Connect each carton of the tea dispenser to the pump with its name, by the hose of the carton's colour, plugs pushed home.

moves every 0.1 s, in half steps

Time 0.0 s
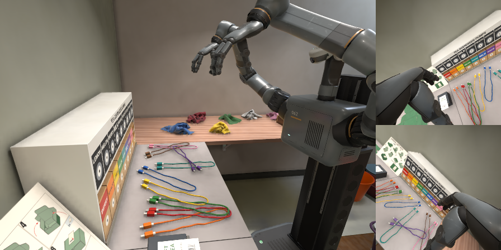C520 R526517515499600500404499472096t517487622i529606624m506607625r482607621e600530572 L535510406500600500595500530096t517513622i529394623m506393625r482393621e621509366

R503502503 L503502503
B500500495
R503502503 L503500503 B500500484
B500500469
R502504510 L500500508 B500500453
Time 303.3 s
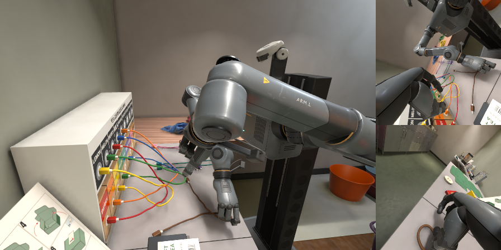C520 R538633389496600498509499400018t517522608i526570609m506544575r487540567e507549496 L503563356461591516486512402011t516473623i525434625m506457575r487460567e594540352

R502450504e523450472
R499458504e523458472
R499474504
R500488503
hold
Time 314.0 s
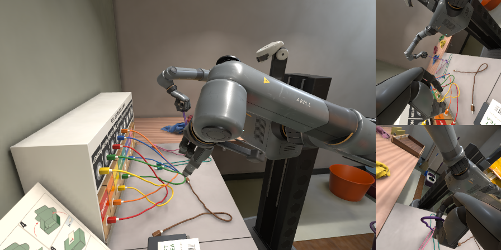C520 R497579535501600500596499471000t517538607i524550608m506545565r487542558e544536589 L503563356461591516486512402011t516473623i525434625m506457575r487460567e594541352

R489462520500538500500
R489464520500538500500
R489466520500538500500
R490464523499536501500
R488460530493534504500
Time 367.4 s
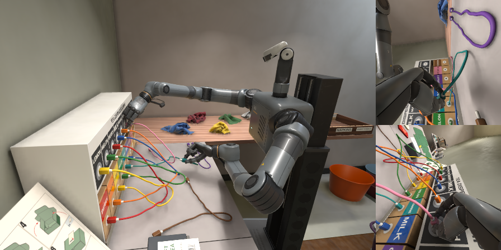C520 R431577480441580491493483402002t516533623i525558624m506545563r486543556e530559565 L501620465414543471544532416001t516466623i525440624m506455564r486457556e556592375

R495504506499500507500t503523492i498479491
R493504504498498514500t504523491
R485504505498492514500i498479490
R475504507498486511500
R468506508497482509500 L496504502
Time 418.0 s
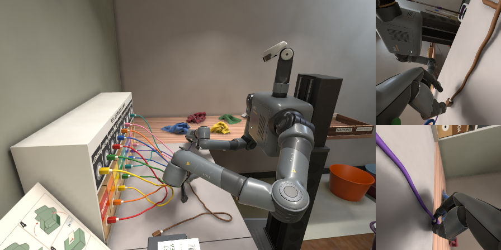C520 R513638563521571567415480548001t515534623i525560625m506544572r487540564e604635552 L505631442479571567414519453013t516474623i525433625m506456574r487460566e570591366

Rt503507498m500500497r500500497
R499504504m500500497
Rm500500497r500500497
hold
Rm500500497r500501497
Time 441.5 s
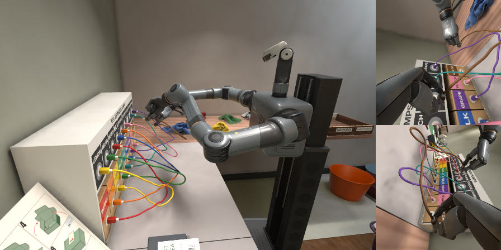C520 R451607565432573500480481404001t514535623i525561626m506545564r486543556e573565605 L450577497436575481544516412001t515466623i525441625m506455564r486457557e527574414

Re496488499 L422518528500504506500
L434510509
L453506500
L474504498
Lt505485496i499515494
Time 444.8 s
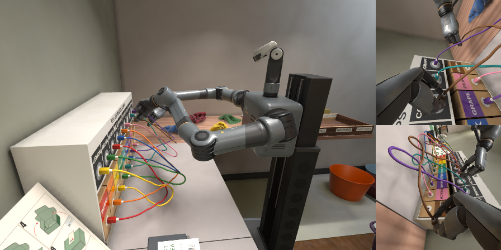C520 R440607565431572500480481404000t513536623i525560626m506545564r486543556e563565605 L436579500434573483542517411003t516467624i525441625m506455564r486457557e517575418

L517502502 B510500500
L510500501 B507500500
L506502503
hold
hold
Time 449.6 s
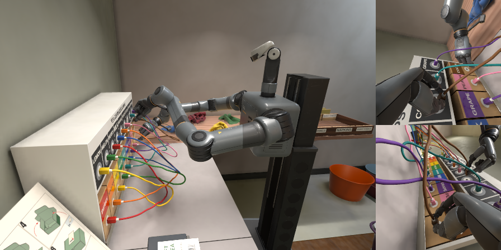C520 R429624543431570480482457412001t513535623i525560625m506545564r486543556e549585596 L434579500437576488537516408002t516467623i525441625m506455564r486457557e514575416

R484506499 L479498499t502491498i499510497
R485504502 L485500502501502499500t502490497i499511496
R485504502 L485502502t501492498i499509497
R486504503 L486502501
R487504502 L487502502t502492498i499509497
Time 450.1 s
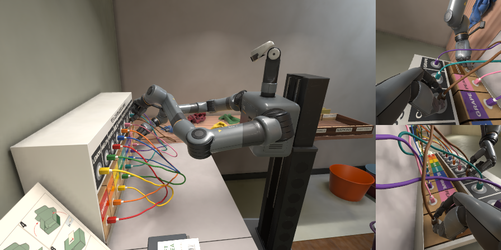C520 R426624542430569480482456412001t514535623i525560625m506545564r486543556e547586594 L430578500438578492533516407002t516467623i525441625m506455564r486457557e513573417

R489504503t502511497i499489496 Lt502490497i499511496
Rt502513496i499487495 L490504502t502488496i499513495
Rt502515496i499486495 Lt502486496i499515494
Rt503517495i499485495 Lt502484495i499516493
Rt504519494i499483494 Lt502482495i499518493
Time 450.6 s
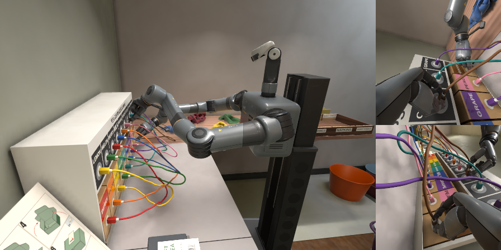C520 R425624542430569480482456412000t513535623i525559625m506545564r486543556e546586593 L430578500438578492533516407002t516467623i525442625m506455564r486457557e513572417

Rt504520493i498482493 Lt502482494
Lt503481494
R489506503t506525490i498477489 L490506502499500504500t503476491i498522489
L490506502499500510500t504476491i498523489
R480506504500494500500 L483506498499504510500
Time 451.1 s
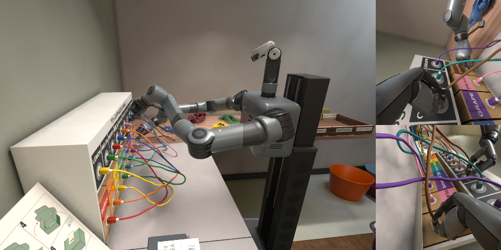C520 R425624543430569480482456412000t510536623i524558625m506545564r486543556e546586593 L429578500436576492532517407001t515467623i524443625m506455564r486457557e513573417

R473506505500486500500t508525490 L476506494500512508500
R468506505499482501500 L471508493500518506500
R463508507499482501500t508524491i498476489 L466510490500518503500
R461510507500486500500 L461510491499516501500
R458510504501490501500 L460510490499512501500
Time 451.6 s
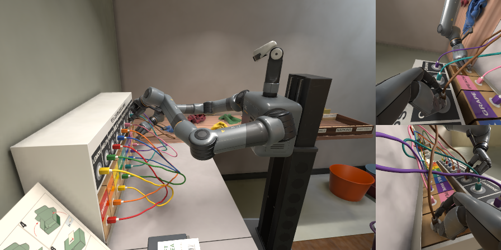C520 R424623543433569471494456410000t513537623i525559625m506545564r486543556e539588586 L428577499432574500520518404002t518467623i524442625m506455564r486457557e514573414

R459512503500494503500 L460510490
L461512491501500501500
R469510501500512500500 L469512495501490501500
R483510498500526500500e531484537 L482512502500476500500
R488510495499528501500 L487510505499474501500
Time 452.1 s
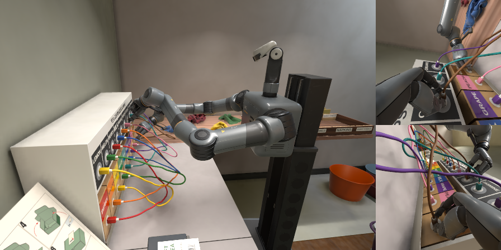C520 R424623543433569474491457410000t514536623i525559625m506545564r486543556e541588588 L428577499432574498522518404002t518467623i525442625m506455564r486457557e514573414

R488510495499522501500 L490508505499480501500
R487508499499512501500 L489506503500488500500
R487508502499506501500 L489506503
hold
R485508502 Lt505476491
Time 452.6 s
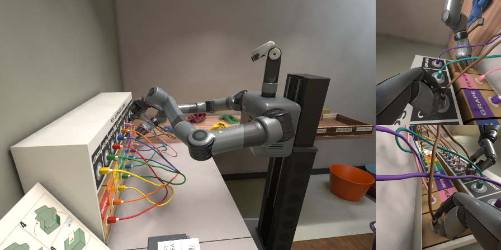C520 R424623542430569480482456412000t512535623i524558625m506545564r486543556e545586592 L429578499433574491532518407001t516466623i524442625m506455564r486457557e514574416

hold
R486508503 L487506502
hold
hold
hold
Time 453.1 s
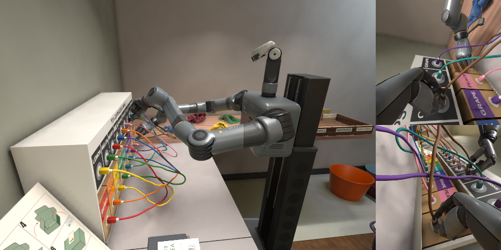C520 R424623542430568480482456412000t512535623i524558625m506545564r486543556e545587592 L429578500433573491532518407001t516467623i524442625m506455564r486457557e514574416

R492506503 L493506502501500493500
R496506502 L494504500502498486500
R494506500500500497500t509525490 L494504500500498492500t506476491
R490506502 L493504502499500504500
R482506505500492500500 L487506499499508510500
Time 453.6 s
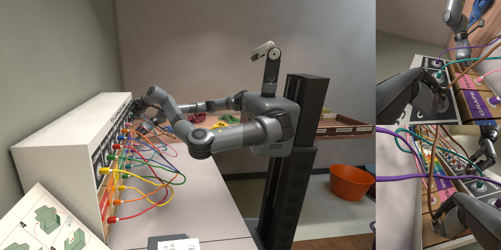C520 R424623542431569480482456412000t511535623i524558625m506545564r486543556e545586592 L429578500436576491533517407001t516467623i524442625m506455564r486457557e513573417

R475506507501486501500 L479508494499514510500
R468508508500482500500 L471508493499518504500
R464508510500482500500 L466510490499518501500
R461510513500486500500 L464510486500514500500
R459510511500492503500 L464510483501510501500t500476491
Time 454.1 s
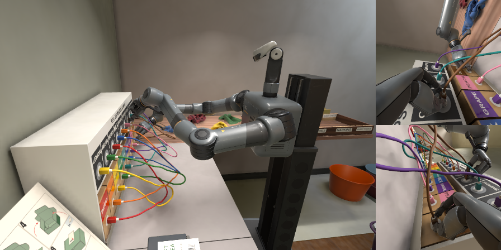C520 R423623543435569469497456410000t515537623i525560626m506545564r486543556e537588585 L428577499432573502516518403002t520466623i525441625m506455564r486457557e514573414

R462510503500498503500 L463512490
R463508493 L462512500
R463506496 L463508498
R463504501 L464506491
R462512503499502501500 L464512489
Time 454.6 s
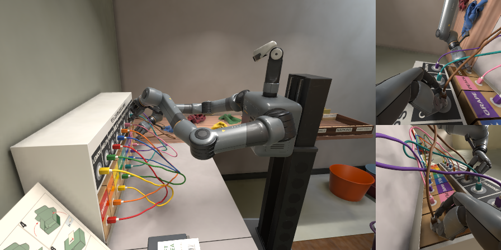C520 R423623543435569468498457410000t516536623i525560625m506545564r486543556e536588584 L428577499432574503515518403002t520467623i525441625m506455564r486457557e514572414

R463520501 L464520491e507500466
R463516501 L464518491e507498466
R463512501 L463512490e506500470
L461512491499498499500
R465510503499506501500 L466512493499496499500
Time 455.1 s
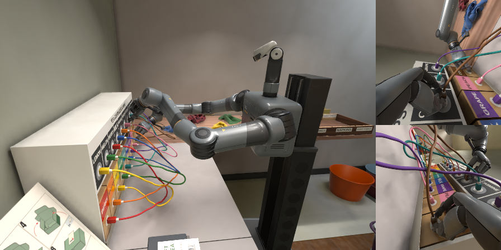C520 R423623543435569468498456410000t517536623i525560626m506545564r486543556e536588584 L428577499432574503515518403002t520467623i525441625m506455564r486457557e514572413

R476510499500516500500 L476512497499484501500
R489510498500528500500e535484541 L486510503499474501500
R490510496499526501500e532478536 L490510505500474500500
R490508496499520501500e513480521 L493508504500482500500
R489508500e503484508 L492506503499490501500
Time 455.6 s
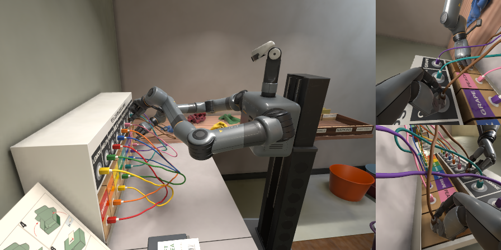C520 R423623542431569480482457412000t514535623i524558625m506545564r486543556e543586591 L428578499433573492531518407001t516466623i524442625m506455564r486457557e514573415

Lt505476491
R487508502
hold
R489508503 L490506502
hold
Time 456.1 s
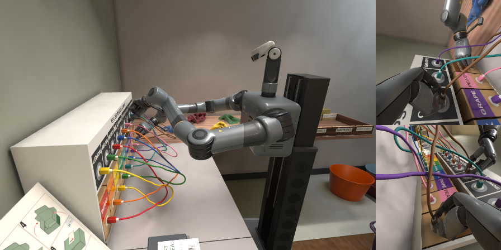C520 R423623542431569480482456412000t514535623i525558625m506545564r486543556e544586592 L428578499432573491532518407001t516466623i524442625m506455564r486457557e514573416

R489508503500502500500 L492504503501500499500
R496508504 L493504502503500491500
R500508506499500499500 L494504503502500486500t506475491
L494504503500500492500
R495506506t507519493i498482492 L493504502499500504500
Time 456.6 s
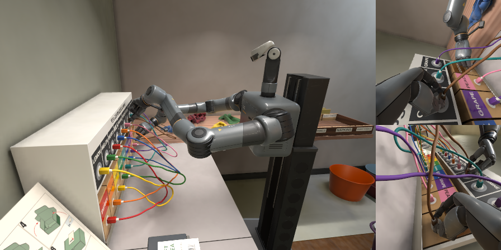C520 R424624542431569479482456412000t513535623i525558625m506545564r486543556e545587592 L428578499437577492533517407001t516466623i524442625m506455564r486457557e513572417

R486506506500492500500t507513497i499489496m500501499 L486506498499508510500t507476490
R476506508500484500500 L476506494499518510500
R469508510500480500500t507515495i499485494 L469508490500520506500
R462510508500478500500t505518494i498483493 L463510487500520503500
R459510514500482500500t502520493i498479491m500499501 L460512482500516500500t500476491
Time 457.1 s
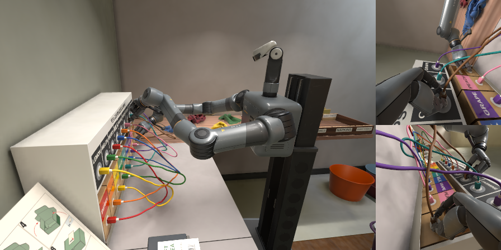C520 R422623543435569468496455411001t518536623i525561626m506546563r486543556e538588585 L428577499432573503516518403002t521467623i525441625m506455564r486457557e514572414

R460512517500490500500t502521492i498477490 L458512480500512500500
R465510506501496501500t502523491i498474488 L459512489
R469508495t502523490i498472487 L457512499
R469504498 L459508497
R468504505i498473488 L461506491
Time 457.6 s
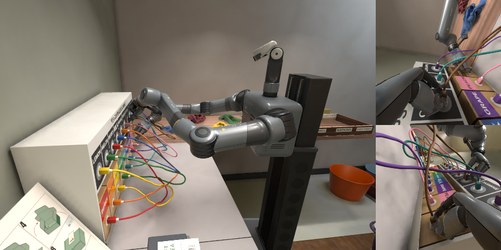C520 R421623543437569466500456410000t518536623i525561625m506545564r486543556e533588581 L427577499433574506512518402002t523466623i525440625m506455564r486457557e514571413

R468512505 L461514489
R468518505 L461522489
R468516505 L460518490
R466510504 L460514490
hold
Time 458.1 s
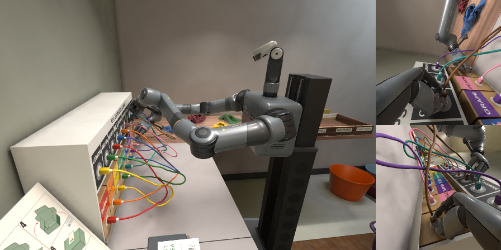C520 R421623543437569465501456410000t519536623i525561625m506545564r486543556e533588580 L427577499433574506512519402001t522466623i525440625m506455564r486457557e514571413

R469510504500506500500 L463514493499494501500
R482508502500520500500e530494536 L474512498499482501500
R496508499500532500500e556488560 L489512503499470501500
R501508499500530500500 L493510507499470501500
R501508499500522500500 L495508506500478500500
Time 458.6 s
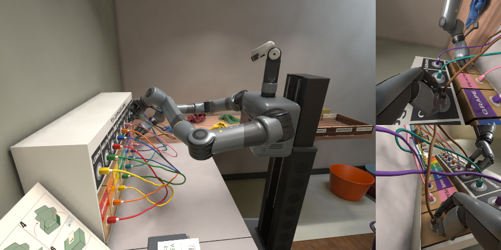C520 R422623542432569478484456412000t514535623i525559625m506545564r486543556e542587589 L428578499432573493529518406001t518466623i525441625m506455564r486457557e514573415

R499506499 L493506502500488500500
R497506503 L493506502t503476491
Rt507523491i498478490 L492506503
R496506504500502500500t508521492i499480491
Rt508514496i499487495m500501499
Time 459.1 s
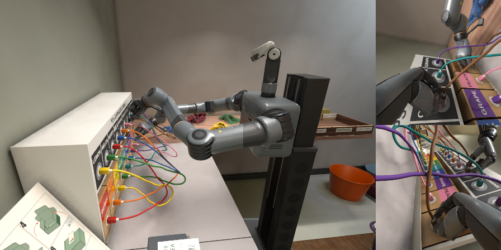C520 R422624542430569480481456412000t514535623i525559625m506545564r486543556e544587591 L428578499432573491532518407001t517466623i525441625m506455564r486457557e514573416

Rt507513496i499489496
Rt507514496i499487495 Lt505476491
Rt507517495i499484494
Rt507519494i498481493 L499502504 B500500500
hold
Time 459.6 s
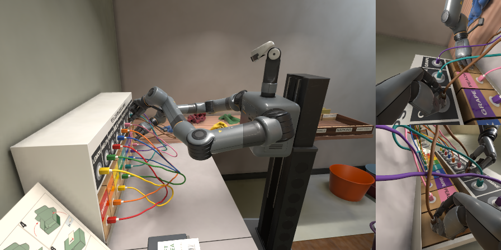C520 R422624542430569480481456412001t515535623i525560625m506546563r486543556e544587591 L428578499432573491532518407001t518466623i525441625m506455564r486457557e514573416

Rt508519493
hold
Rt508520492i498480491m500499501 Lt505479492i498521491
Rt508523491i498477490 Lt502491498i499509497
Rt509525490i498475488 Lt500501500i500499500
Rt509526489i498474488 Li500499500
Lt500501500i500499500
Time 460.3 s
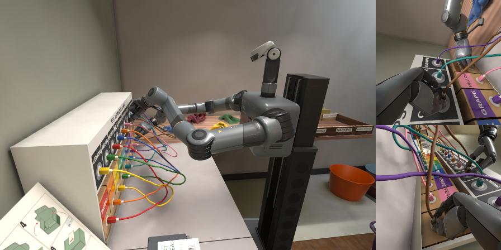C520 R422624542430569480481456412000t515536623i525560625m506545564r486543556e544587591 L428578500432573491532518407004t518468623i525439625m506455564r486457557e514573416

Lt500502500i500498500
Lt500504500i500496500m500500501
Lt499505500i500495500m500501505r500502504
Lt499503500m500502507r500503506
Li500499499m500501507r500502507
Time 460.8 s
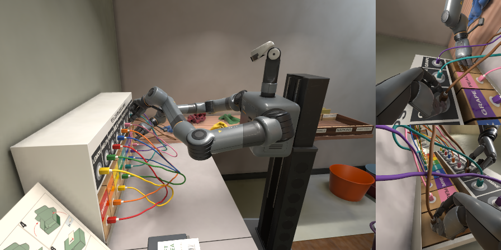C520 R422624542430569480481456412000t515536623i525560625m506545564r486543556e544587591 L428578500432573491532518407011t517473624i525434625m506456568r487459560e514573416

Lm500500506r500501506
Rt510526489 Lr500500504
hold
L500506503497500509500m500500501
L504510504498500520500m500500501
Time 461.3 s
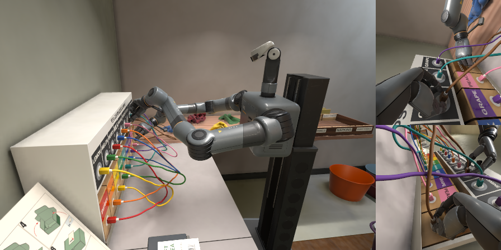C520 R422624542430569480481456412000t515536623i525560625m506545564r486543556e544587591 L428578499432573491532518407011t517473623i525435624m506456574r487460566e514574415

L509512505497498527500
L509512505497498527500
Rt511526489 L507508507496500519500
hold
hold
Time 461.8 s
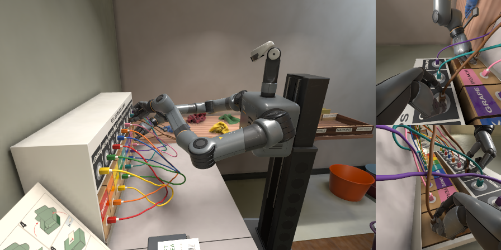C520 R422624542430569480481456412000t516536623i525560625m506545564r486543556e544587591 L430579500419557488528521406011t517473623i525435624m506456575r487460566e516580413

L497504503500500500500
hold
hold
L497504506t500499500
L499506507t500495500i500503500
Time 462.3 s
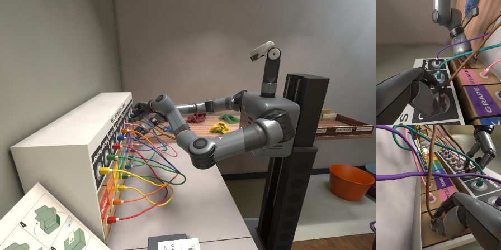C520 R422624542430569480481456412000t516536623i525560625m506545564r486543556e544587591 L430579500419557489528521407011t517473623i525435624m506456575r487460566e516581413

Rt512526489 L499506507
Lt500496500i500503500
Lt500501500i500503500
Lt500501500i500503500
Li500503500
Li500504500
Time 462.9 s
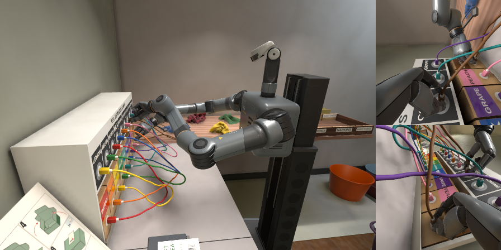C520 R422623542430569480481456412000t516535623i525560625m506545564r486543556e544587591 L430579500419557489528521406005t517471624i525440625m506456575r487460566e516581414

L497502503
Lt501497499i500502499
Lt501490497i500507497m500500498r500500498
Lt501491498m500500497r500500497
Lm500500497
Lm500500497r500500497
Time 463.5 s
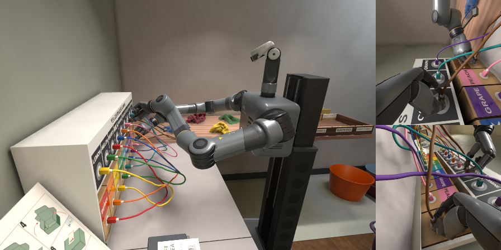C520 R422623542430569480481456412000t516535624i525560625m506545564r486543556e544587591 L430579500419557489528521407003t517469623i525442624m506456572r487460563e516581413

Lt501492498i500507497m500500497r500500497
Li500508497m500500497
Lt501491498m500500497r500500497
Rt512527488 Lm500500497
Li499509497m500500497r500499497
Lt501490497m500500497
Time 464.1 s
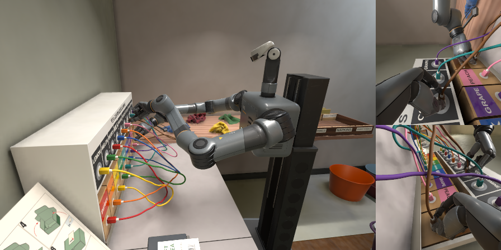C520 R422623542430569480481456412000t517535624i525560625m506545564r486543556e544587591 L430579500419557488528521407003t517468623i525442624m506456566r487459559e516581413

Li499510497
Lm500499498r500499499
Lt501489497i499511496
Lr500499499
hold
Lt502488497i499512496
Li499512495
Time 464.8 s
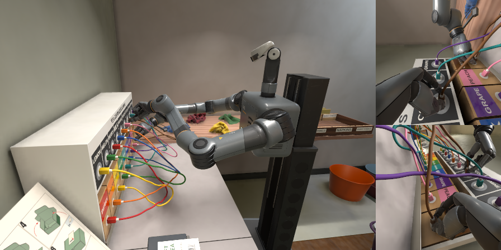C520 R422623542430569480481456412000t517535624i525560625m506545564r486543556e544587591 L430579500419557489528521407003t516468623i524442624m506455564r486458556e516581413

Lt502487496
Lt502484495i499515494
L494500500500504497500t503479492i498519491
L493498499500506494500t503478492i498521490
L490498499500504494500t504476491i498523489
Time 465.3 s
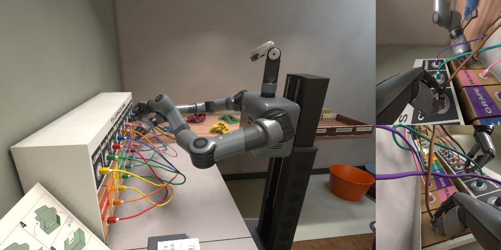C520 R422623542430569480481456412000t517535624i525560625m506545564r486543556e544587591 L430579500419558490527521406002t516467623i524442624m506455564r486458556e516580413

L489502500500504497500t504473489i498526487
L481502496500510500500
L471504493500516500500i498525487
L466506490500520500500
L464508489500520500500
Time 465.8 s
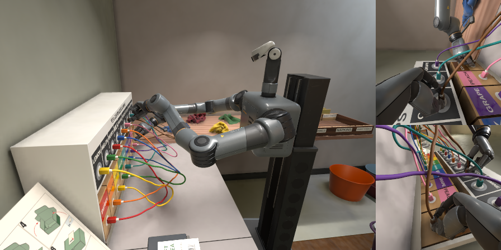C520 R422623542430569480481456412001t517535624i525560625m506545564r486543556e544587591 L428579499420560500516521404002t517467623i524443624m506455564r486458556e516577410

L464508483499516501500
L463508482499512501500
L461508491
L462506500
L463504498
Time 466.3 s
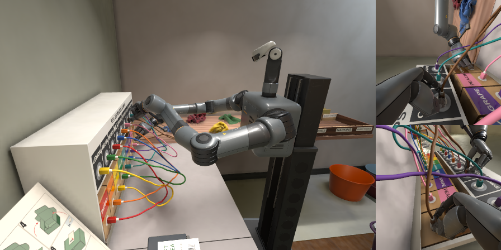C520 R422623542430569480481456412001t517535624i525560625m506545564r486543556e543587591 L427579499421561507507520402001t519465622i525440625m506455564r486458556e516574407

L464502494
L464508491
L464516491
L463514493
L463508493
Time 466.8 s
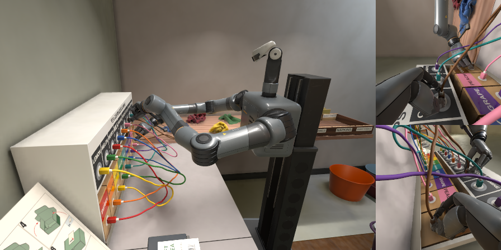C520 R423623542430568480481456412001t517535624i525560626m506545564r486543556e543587591 L427579499421560508506521402001t519465622i525440625m506455564r486458556e516574407

hold
L466508496500496503500
L477508501500484503500
L490506507499470501500
L499506510499470501500
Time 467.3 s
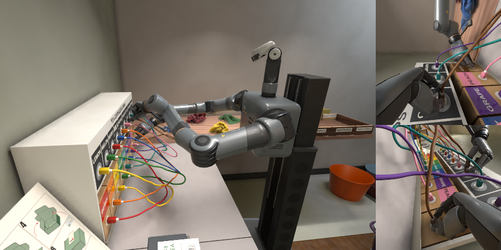C520 R422623542430569480481456412001t517535624i525560625m506545564r486543556e544587591 L428579499420560499516520403001t517466622i525441624m506455564r486458556e516577410

L503504511501478501500
L503502508501488501500
Lt507473489
hold
hold
R499504504500500500500
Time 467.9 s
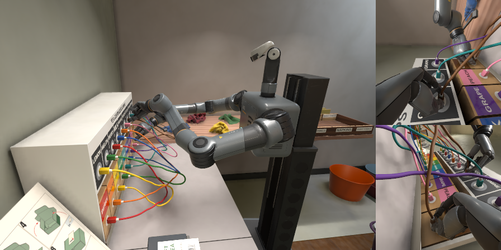C520 R422623542430569480482456412001t518535624i525560625m506545564r486543556e544587591 L428579499420560491526521406001t514466622i524442624m506455564r486458556e516579413

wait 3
R500504506500500500500
hold
Lt509473489i498525488
hold
Rt508520493i498481493 Lt506481493i498518492
Rt502506498i499494498 Lt501494499i499506498
Rt500499500i500501500 Lt499501500i500500499
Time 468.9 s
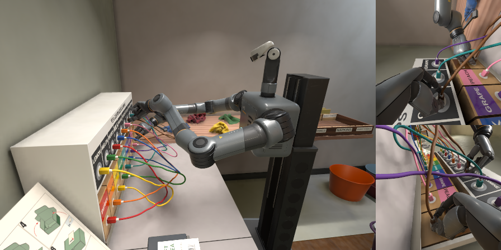C520 R422623542430569479482456412002t517535624i525561626m506545564r486543556e544587591 L428579499420560491526521406002t514467623i525442625m506455564r486458556e516579413

R499504504t500499500i500501500 Lt500501500i500499500
R499502504t501498500i500501500 Lt500501500i500498500
Rt501498500i500501500 Lt500501500i500498500
Rt501493500i501505499m500500502r500499502 Lt501504500i500495500m500501502r500501502
Rt500493500i501506499m500500506r500499505 Lt503505500i501495500m500500506r500501505
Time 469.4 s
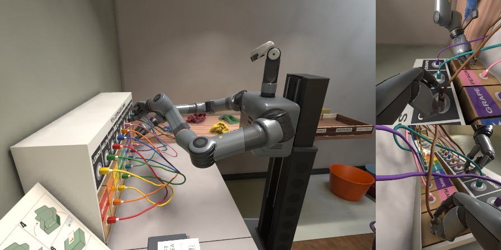C520 R423623542430569480482456412009t517529624i525565625m506544565r486543557e544587592 L429579500420560491526521406008t514471623i525437625m506456565r487458558e516579413

Ri501504499m500498507r500499505 Li500496500m500502507r500502506
Ri500501500m500499507r500499505 Lm500501507r500502506
Ri500499500m500500505r500499505 Lt501500500i500499500m500500505r500501505
Rm500501504r500499504 Li500499500m500499504r500500504
R499502504i500499500r500499503 L500502503
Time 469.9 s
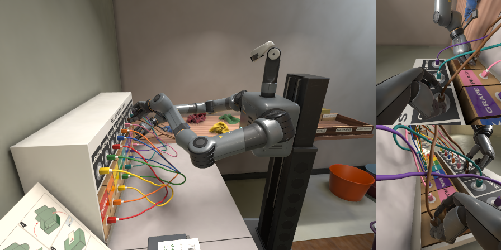C520 R423623542430569480482456412014t517526624i525567625m506544574r487541565e544587592 L429579500420560491526521406012t517474623i525434625m506456574r487460566e516579413

R509500508500500497500r500499502 L509498503
R522494512 L520492502
R535484519500500500500 L530486503
R542474528503498506500 L538482506
R545462545510494510500 L548478507499502499500
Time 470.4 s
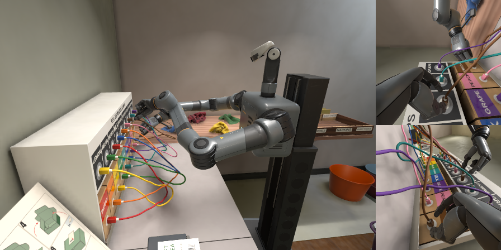C520 R431618547429568481483457411013t517526624i525567625m506544575r487540567e551584597 L436575500420560491526521406012t517474623i525434625m506456575r487460567e516579411

R549456562516490515500 L558474508498504496500
R558464573522482520500e555456535 L567470510497504492500
R563478573526478522500 L568470515494506492500
R555488562525478518500 L559478516494504495500
R543494545519482512500 L544488514
